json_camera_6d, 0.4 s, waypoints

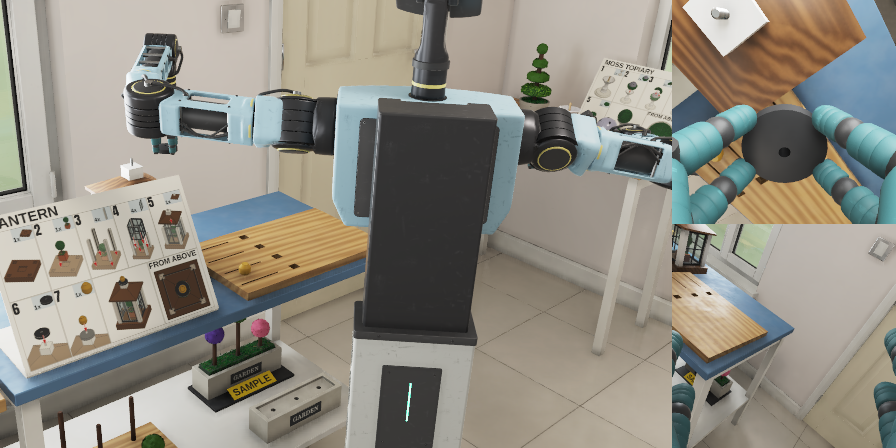R 479 -199 1898, -94 -7 33, 27 -73 63, 112, tips 19 -66 131, 19 66 131, -19 66 131, -19 -66 131. L -394 -183 1830, -5 91 41, -11 -41 91, 31, tips 19 23 130, 19 -23 131, -19 -26 131, -19 26 130. Base. Camera 879, 5 -91 -41
{"right": {"position": [0.479, -0.199, 1.898], "rotation": [-0.202, -0.678, -0.707, 0.271, -0.732, 0.625], "gripper": 0.112, "thumb": [0.019, -0.066, 0.131], "index": [0.019, 0.066, 0.131], "middle": [-0.019, 0.066, 0.131], "ring": [-0.019, -0.066, 0.131]}, "left": {"position": [-0.394, -0.183, 1.830], "rotation": [-0.993, 0.003, -0.121, -0.112, -0.410, 0.905], "gripper": 0.031, "thumb": [0.019, 0.023, 0.130], "index": [0.019, -0.023, 0.131], "middle": [-0.019, -0.026, 0.131], "ring": [-0.019, 0.026, 0.130]}, "base": [0.000, 0.000, 0.000]}

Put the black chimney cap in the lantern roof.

{"right": {"position": [0.479, -0.199, 1.898], "rotation": [-0.201, -0.679, -0.706, 0.272, -0.731, 0.626], "gripper": 0.112, "thumb": [0.019, -0.066, 0.131], "index": [0.019, 0.066, 0.131], "middle": [-0.019, 0.066, 0.131], "ring": [-0.019, -0.066, 0.131]}, "left": {"position": [-0.460, -0.174, 1.785], "rotation": [-0.990, 0.002, -0.141, -0.130, -0.407, 0.904], "gripper": 0.016, "thumb": [0.019, 0.011, 0.127], "index": [0.019, -0.005, 0.124], "middle": [-0.019, -0.007, 0.125], "ring": [-0.019, 0.008, 0.125]}, "base": [0.000, 0.000, 0.000]}
